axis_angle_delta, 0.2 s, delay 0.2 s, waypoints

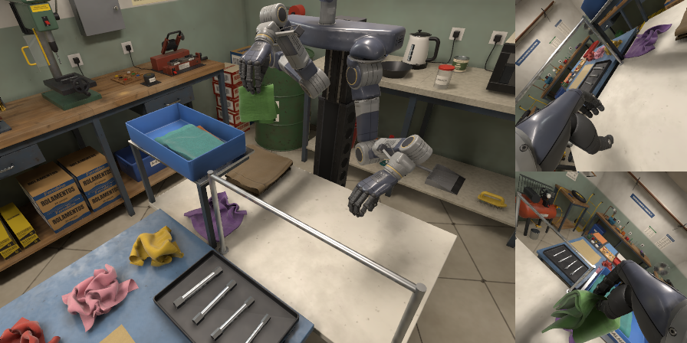R 494 75 500, 20 6 -98, 93 29 21, 6, tips 4 29 124, 21 47 125, 4 54 129, -13 51 123, -28 49 110. L 414 445 171, 23 0 -97, -87 45 -20, 50, tips 15 -14 124, 21 -79 125, 4 -80 125, -12 -80 122, -28 -82 110. Base. Camera 1129 740 845, -55 -59 -58, -71 70 -5

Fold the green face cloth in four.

right position: -5.4 5.3 -4.2; rotation: -0.02 0.17 0.99 3.2; gripper: 0.0; thumb: 1.6 4.5 -2.1; index: -0.3 -2.1 -1.1; middle: 0.1 -1.9 -1.1; ring: 0.2 -0.8 -0.4; little: 0.0 0.0 0.0
left position: 0.0 0.0 0.0; rotation: 0.11 0.41 -0.91 0.8; gripper: 4.9; thumb: 0.0 0.0 0.0; index: 0.0 0.0 0.0; middle: 0.0 0.0 0.0; ring: 0.0 0.1 0.0; little: 0.0 0.0 0.0
base: 0.0 0.1 0.0
